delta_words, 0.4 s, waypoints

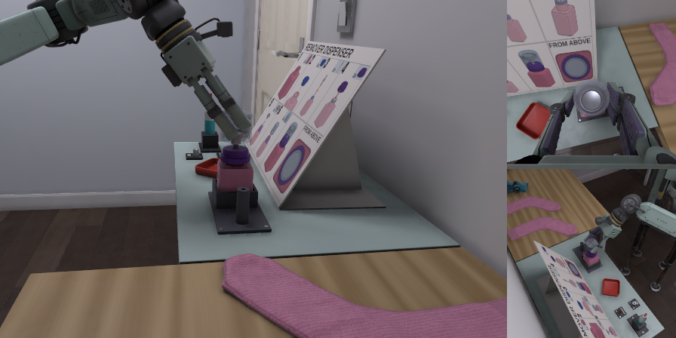R -24 142 686, 61 79 -1, -1 0 -100, 50. Camera 293, 1 31 95, 100 -4 0

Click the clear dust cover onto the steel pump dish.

R down 22 tipaway 0 close 8
